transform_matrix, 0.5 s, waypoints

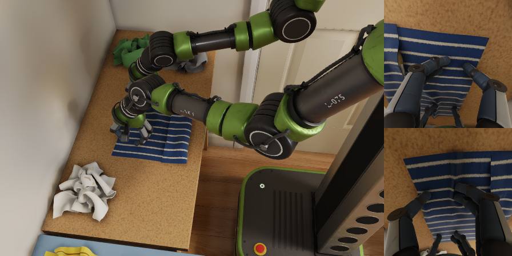R 576 -136 777, -2 0 -100, -100 3 2, 46, tips 0 -43 145, 12 22 146, -12 19 146. L 585 17 777, -2 1 -100, 100 0 -2, 31, tips 0 38 145, 12 -5 144, -12 -17 145. Base. Camera 310 586 1697, 10 -56 -82, -99 -14 -3
right matrix: -0.032 -0.999 -0.021 0.576 -0.999 0.032 0.004 -0.136 -0.003 0.021 -1.000 0.777; gripper: 0.046; thumb: 0.000 -0.043 0.145; index: 0.012 0.022 0.146; middle: -0.012 0.019 0.146
left matrix: 0.005 1.000 -0.017 0.585 1.000 -0.005 0.008 0.017 0.007 -0.017 -1.000 0.777; gripper: 0.031; thumb: 0.000 0.038 0.145; index: 0.012 -0.005 0.144; middle: -0.012 -0.017 0.145
base: 0.000 0.000 0.000

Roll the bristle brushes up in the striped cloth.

right matrix: -0.032 -0.999 -0.027 0.574 -0.999 0.032 0.002 -0.135 -0.001 0.027 -1.000 0.777; gripper: 0.023; thumb: 0.000 -0.030 0.144; index: 0.012 0.013 0.144; middle: -0.012 0.007 0.144
left matrix: 0.005 1.000 -0.027 0.585 1.000 -0.005 0.009 0.017 0.009 -0.027 -1.000 0.777; thumb: 0.000 0.042 0.145; index: 0.012 0.000 0.147; middle: -0.012 -0.013 0.147
base: 0.001 0.000 0.000
